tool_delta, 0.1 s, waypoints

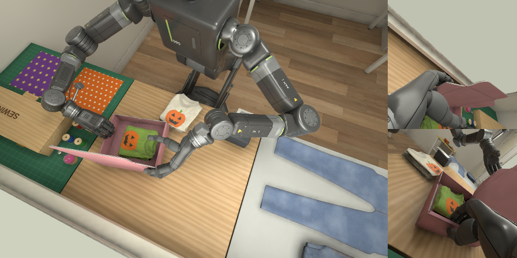R -386 723 287, 19 97 -13, 92 -22 -34, 6, tips 14 39 123, 21 58 125, 4 62 125, -13 66 122, -27 66 110. L -137 515 122, -97 18 15, 8 -35 93, 83, tips 15 2 124, 21 -96 126, 4 -96 125, -12 -101 122, -29 -92 108. Base. Camera 779, -1 93 37, 100 1 0

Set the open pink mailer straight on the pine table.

R494494499500501500494t503510497i500495499m500497499r500496498l500496499 L500499498501499501499t500500500i500501500m500501499r499506501l504493497 B500500500
